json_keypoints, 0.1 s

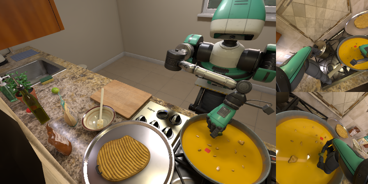R 510 109 80, 1 0 -100, 94 -35 1, 6, tips 18 32 106, 19 60 108, 6 45 63, -10 43 56, -22 42 51. L 477 321 384, 0 0 -100, -100 0 0, 96, tips 15 12 123, 21 -106 124, 4 -106 125, -13 -107 122, -28 -104 102. Camera 988 107 644, -59 -52 -62, -61 79 -8
{"right": {"points": [508.9, 109.3, 200.3, 497.8, 113.6, 80.1, 522.0, 104.5, 80.4], "thumb": [17.7, 31.6, 106.4], "index": [18.9, 60.2, 108.3], "middle": [6.3, 44.7, 62.6], "ring": [-10.0, 42.9, 55.9], "little": [-21.8, 41.5, 50.8]}, "left": {"points": [476.7, 321.4, 503.9, 418.5, 321.2, 384.0, 534.5, 321.3, 383.9], "thumb": [15.1, 12.0, 123.1], "index": [21.1, -105.7, 124.2], "middle": [4.0, -106.2, 125.3], "ring": [-12.5, -106.9, 121.5], "little": [-28.1, -104.4, 102.2]}}

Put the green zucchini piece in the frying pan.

{"right": {"points": [509.0, 109.3, 200.2, 500.6, 112.5, 80.1, 519.3, 105.5, 80.3], "thumb": [17.5, 34.4, 104.2], "index": [20.0, 52.4, 104.3], "middle": [6.3, 44.7, 62.5], "ring": [-10.1, 43.2, 55.8], "little": [-21.1, 40.7, 51.5]}, "left": {"points": [476.6, 321.1, 504.0, 418.5, 320.9, 384.1, 534.5, 321.0, 384.0]}}
